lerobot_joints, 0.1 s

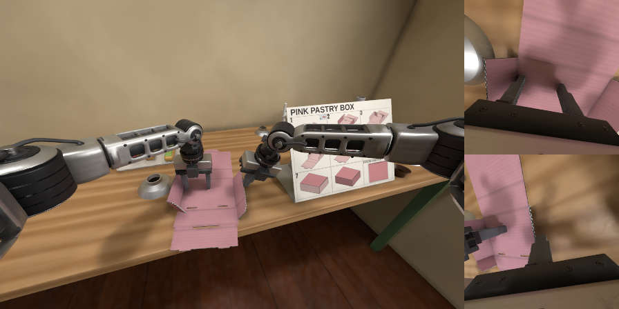R joints 91 47 -100 103 -93 57 -118, 494 -135 44, 25 32 -91, -5 -94 -34, 0. L joints 87 7 -96 58 -89 83 -135, 539 27 15, 1 0 -100, -12 -99 0, 65. Torso joints 342. Base. Camera 124 -17 414, 82 -16 -56, -19 -98 0
{"right_j1.pos": 91.4, "right_j2.pos": 46.8, "right_j3.pos": -99.8, "right_j4.pos": 102.6, "right_j5.pos": -92.7, "right_j6.pos": 57.4, "right_j7.pos": -118.3, "right_grip.pos": 0, "left_j1.pos": 87.0, "left_j2.pos": 6.9, "left_j3.pos": -96.3, "left_j4.pos": 58.4, "left_j5.pos": -89.2, "left_j6.pos": 82.7, "left_j7.pos": -135.4, "left_grip.pos": 59, "t1.pos": 342.0, "forward.pos": 0.0, "left.pos": 0.0, "turn_left.pos": 0.0}

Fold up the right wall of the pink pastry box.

{"right_j1.pos": 92.3, "right_j2.pos": 41.9, "right_j3.pos": -99.2, "right_j4.pos": 98.9, "right_j5.pos": -89.1, "right_j6.pos": 59.7, "right_j7.pos": -118.1, "right_grip.pos": 0, "left_j1.pos": 85.8, "left_j2.pos": 6.4, "left_j3.pos": -97.1, "left_j4.pos": 57.4, "left_j5.pos": -89.5, "left_j6.pos": 81.5, "left_j7.pos": -135.9, "left_grip.pos": 59, "t1.pos": 340.6, "forward.pos": 0.0, "left.pos": -0.1, "turn_left.pos": 0.0}
